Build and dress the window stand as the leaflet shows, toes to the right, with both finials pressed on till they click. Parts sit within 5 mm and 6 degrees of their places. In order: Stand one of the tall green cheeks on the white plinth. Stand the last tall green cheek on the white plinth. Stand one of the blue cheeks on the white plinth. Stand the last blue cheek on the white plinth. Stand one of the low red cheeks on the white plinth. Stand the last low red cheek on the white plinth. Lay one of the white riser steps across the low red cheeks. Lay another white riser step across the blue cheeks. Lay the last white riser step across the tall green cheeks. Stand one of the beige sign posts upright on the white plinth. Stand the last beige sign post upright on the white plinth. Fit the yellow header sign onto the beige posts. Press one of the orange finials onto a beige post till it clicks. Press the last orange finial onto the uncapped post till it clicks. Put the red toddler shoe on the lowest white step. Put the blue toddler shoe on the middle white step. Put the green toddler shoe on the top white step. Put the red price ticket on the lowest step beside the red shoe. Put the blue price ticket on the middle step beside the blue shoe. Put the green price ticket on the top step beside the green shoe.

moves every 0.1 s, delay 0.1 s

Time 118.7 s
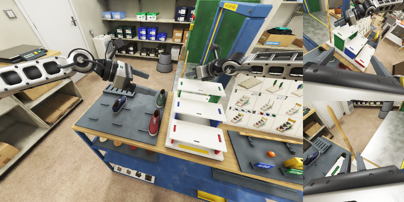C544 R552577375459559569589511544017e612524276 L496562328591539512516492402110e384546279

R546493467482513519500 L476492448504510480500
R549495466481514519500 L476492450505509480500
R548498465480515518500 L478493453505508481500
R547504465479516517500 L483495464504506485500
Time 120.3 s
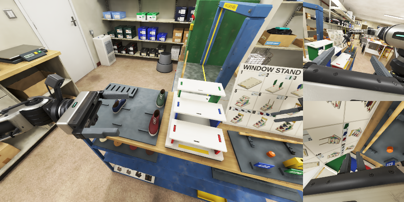C544 R631598316448579534512546412017e628536236 L481557297600497496496500400110e372553251

R540520471480519508500
R532518477484516506500
R522514484489512504500
R510510493494506501500
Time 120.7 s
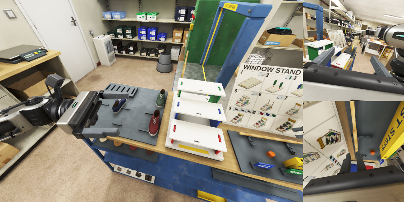C544 R647606304447580527483521404017e627538243 L481557297600497496496500400110e372553251

R501508499498502500500
R498504501
hold
hold
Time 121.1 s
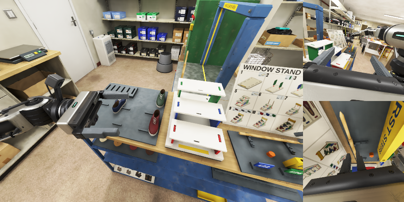C544 R648609303447581526479517404017e627538244 L481557297600497496496500400110e372553251

R494508502
R489517505
R486522506
R485522507
